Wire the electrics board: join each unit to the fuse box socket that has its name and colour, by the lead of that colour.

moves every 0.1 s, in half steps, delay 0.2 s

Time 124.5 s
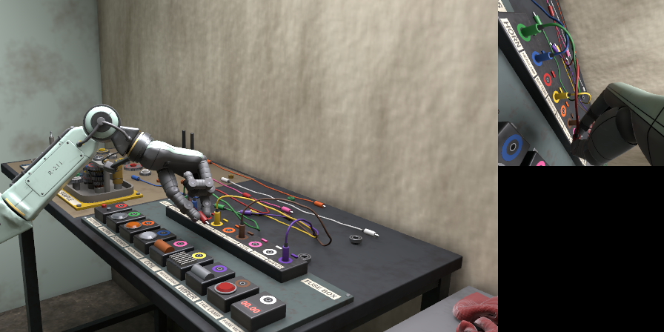C516 R476596504543578454583486554000t518542649i522568651m508553580r487550571e365604479

R505436507528526498500
R503438508527526500500
R504440511527526500500
R504442513525526499500
R503444517526526497500
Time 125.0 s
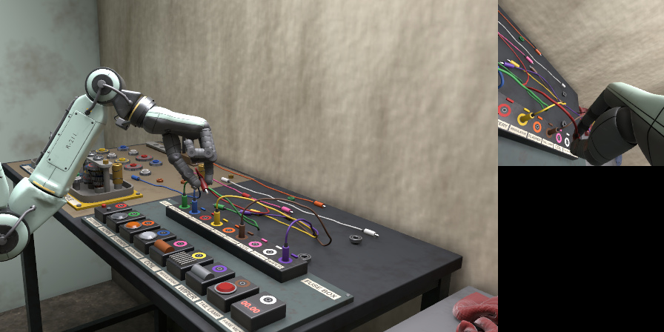C516 R477579507534588467593474527000t518542649i522569651m508553580r487550571e381603487

R498450526528526498500
R497458532527526500500
R496474538527526500500t501509498i501492498
R495488542528524498500t501510497i501491497m500500499r500501499
R494502544526524497500t502511497i502489497m500501497r500501498
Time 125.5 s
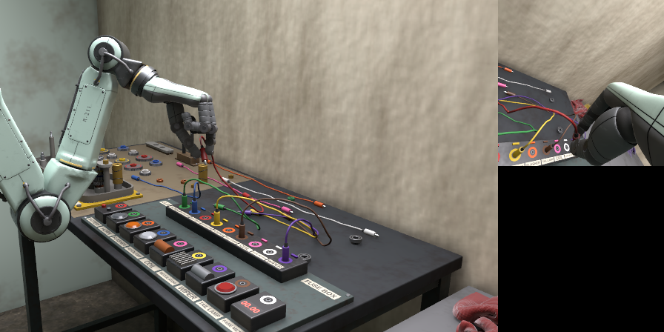C516 R477566514529594484595470495000t518542649i522569651m508553580r487550571e397598499

R492516543527526500500i502488496r500501497
R494530535527526500500t502512496i502487496m500501497
R496540525528524498500
R496548516528524498500i502488496r500501499
R496550509528526498500
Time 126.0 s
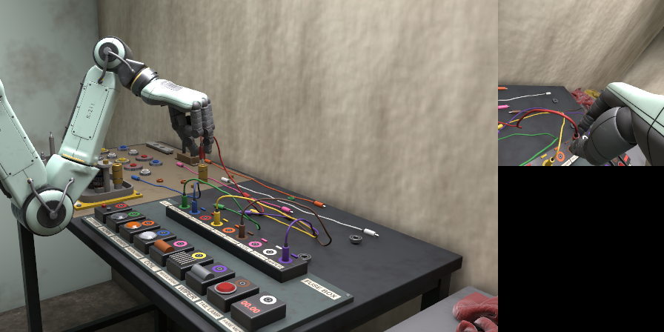C516 R475570526528596502590474465000t518542649i522568651m508554577r487551568e396597504

R497552505528526498500
R498554504528526498500
R500556500528526498500t502511497i501490497
R500556500528526498500t501507498i500493498
R503554499528526498500i500494498m500499501r500499501
